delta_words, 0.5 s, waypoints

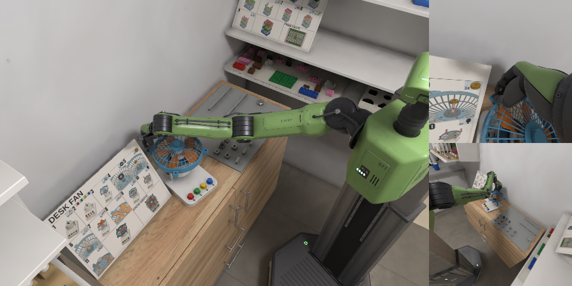R -254 1045 923, -10 99 -6, -48 0 88, 6, tips 16 35 124, 24 55 125, 5 57 125, -10 43 56. Base. Camera 2041, 1 74 67, 100 -1 0

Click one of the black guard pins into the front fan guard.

R down 17 ccw 1 close 6t502521491i498493497m500484491r500500500 B500500500
